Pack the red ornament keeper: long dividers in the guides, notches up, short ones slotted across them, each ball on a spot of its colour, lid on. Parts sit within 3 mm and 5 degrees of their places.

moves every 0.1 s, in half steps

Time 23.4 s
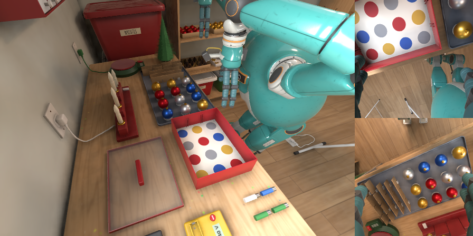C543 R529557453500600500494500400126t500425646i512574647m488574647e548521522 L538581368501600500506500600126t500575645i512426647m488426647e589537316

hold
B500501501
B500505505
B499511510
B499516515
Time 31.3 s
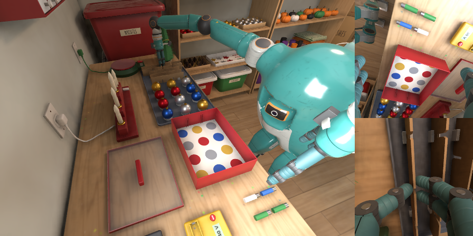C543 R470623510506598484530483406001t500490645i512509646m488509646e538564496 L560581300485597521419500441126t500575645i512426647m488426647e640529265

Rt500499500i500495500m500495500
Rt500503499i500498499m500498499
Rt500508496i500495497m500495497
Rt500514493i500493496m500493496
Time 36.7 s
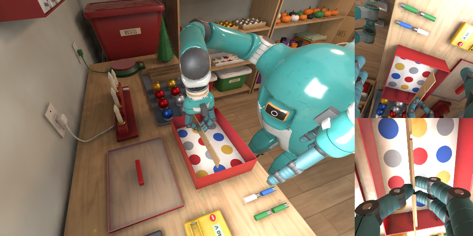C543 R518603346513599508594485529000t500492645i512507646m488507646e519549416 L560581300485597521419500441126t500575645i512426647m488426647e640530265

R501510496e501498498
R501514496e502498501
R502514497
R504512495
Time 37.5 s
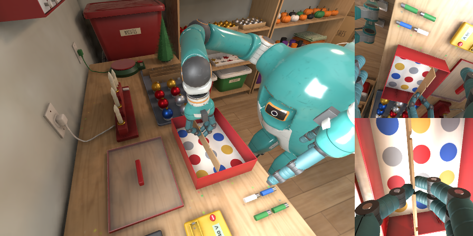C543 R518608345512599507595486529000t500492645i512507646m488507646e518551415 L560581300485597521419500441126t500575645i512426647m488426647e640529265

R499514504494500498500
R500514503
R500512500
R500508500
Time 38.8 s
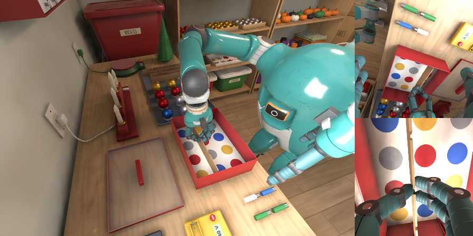C543 R518617345513599505594487530000t500492645i512507646m488507646e516556417 L560581300485597521419500441126t500575645i512426647m488426647e640529265

R500538500e496512499
R500528500
hold
R500504500
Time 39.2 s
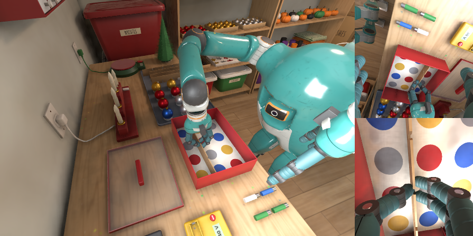C543 R518623345513599505594486530000t500492645i512507646m488507646e516558417 L560581300485597521419500441126t500575645i512426647m488426647e640529265

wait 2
R500502500t500506498i500496498m500495498
Rt500499500i500499500m500499500
Rt500498500i500501500m500501500
Rt500497500i500503500m500503500
Rt500497500i500504500m500504500
Rt500495500i500505500m500505500
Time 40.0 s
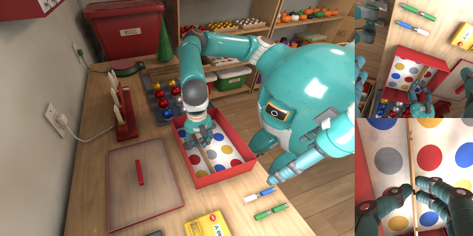C543 R518623345513599505594486530004t500489645i512510646m488510646e515558417 L560581300485597521419500441126t500575645i512426647m488426647e640530265

Ri500505500m500505500
hold
hold
hold
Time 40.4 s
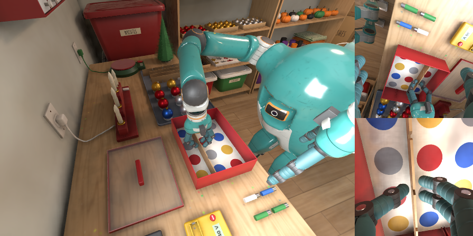C543 R518623345513599505594486530012t500485645i512515646m488515646e515558417 L560581300485597521419500441126t500575645i512426647m488426647e640529265

R500492500t500499501
R500480500i500500501
R500468500
R500458500
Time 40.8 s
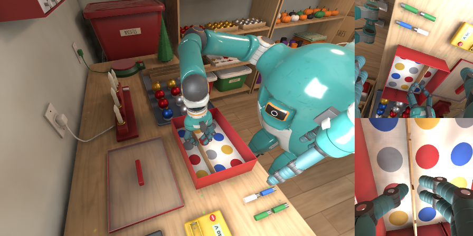C543 R518620345513599505594487530014t500484646i512515647m488515646e516557417 L560581300485597521419500441126t500575645i512426647m488426647e640530265

R498446509
R493436522e506464525
R489446542500508500500
R484470558500518500500
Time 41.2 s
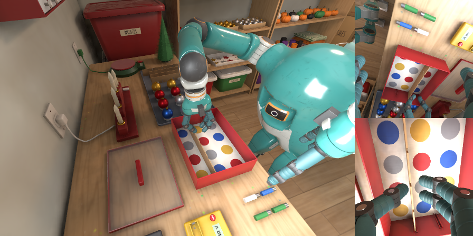C543 R517607351512599504596487526013t500484646i512515647m488515646e517551422 L560581300485597521419500441126t500575645i512426647m488426647e640530265

R478492576498526499500
R472500591500530497500e495496596
R470500600501530498500e502496601
R472500601500530500500e509496602
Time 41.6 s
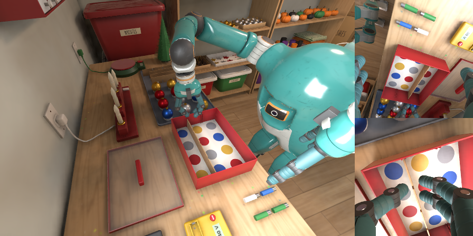C543 R511607371513599501599486505013t500484646i512515647m488515646e516550441 L560581300485597521419500441126t500575645i512426647m488426647e640530265

R473502602500530500500e516498599
R472500604500530497500
R471500603500528497500
R471500603501528498500
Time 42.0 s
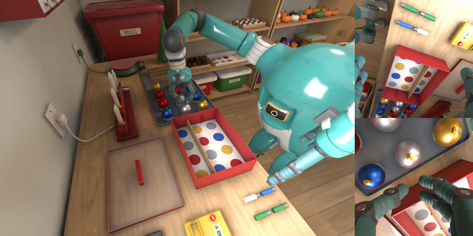C543 R505607393514599497598485484013t500484646i512515647m488515646e520550463 L560581300485597521419500441126t500575645i512426647m488426647e640530265

R471500603501530498500e536504582
R471500603500530500500e541502578
R471500603500530500500e542506571
R471500603501530498500e542508564
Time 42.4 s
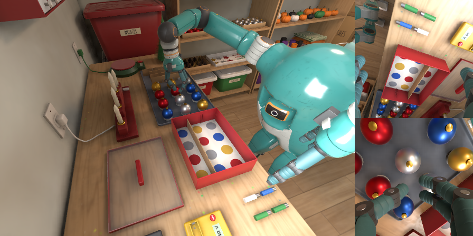C543 R499607412514599494593485465013t500484646i512515647m488515646e528552480 L560581300485597521419500441126t500575645i512426647m488426647e640530265

R471500606501530498500e544508561
R472500604500528500500
R472500604500528500500
R472502601501530498500
